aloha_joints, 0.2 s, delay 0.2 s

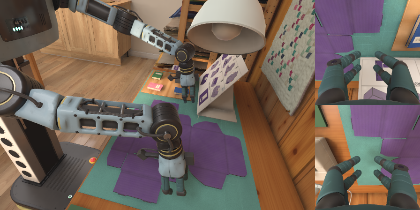R joints 59 13 -48 38 41 -70 -73, 668 -212 781, 26 0 -97, 0 100 0, 30, tips 19 -23 131, 19 23 131, -19 23 131, -19 -23 131. L joints 67 20 -75 39 66 -64 -70, 666 240 780, 25 0 -97, 0 100 0, 30, tips 19 24 131, 19 -23 131, -19 -23 131, -19 22 131. Torso joints 678. Base. Camera 642 -495 1246, -14 79 -59, 97 22 7
[1.168, 0.352, -1.302, 0.682, 1.145, -1.111, -1.227, 0.27, 0.019, 0.024, 0.131, 0.019, -0.023, 0.131, -0.019, -0.023, 0.131, -0.019, 0.022, 0.131, 1.032, 0.222, -0.838, 0.665, 0.724, -1.225, -1.276, 0.27, 0.019, -0.023, 0.131, 0.019, 0.023, 0.131, -0.019, 0.023, 0.131, -0.019, -0.023, 0.131, 0.678, 0.000, 0.000, 0.000]

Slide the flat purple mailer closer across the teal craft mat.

[1.079, 0.324, -1.306, 0.627, 1.102, -0.951, -1.235, 0.29, 0.019, 0.024, 0.131, 0.019, -0.024, 0.131, -0.019, -0.024, 0.131, -0.019, 0.024, 0.131, 0.960, 0.199, -0.847, 0.607, 0.691, -1.077, -1.265, 0.29, 0.019, -0.024, 0.131, 0.019, 0.024, 0.131, -0.019, 0.024, 0.131, -0.019, -0.024, 0.131, 0.678, 0.000, 0.000, 0.000]
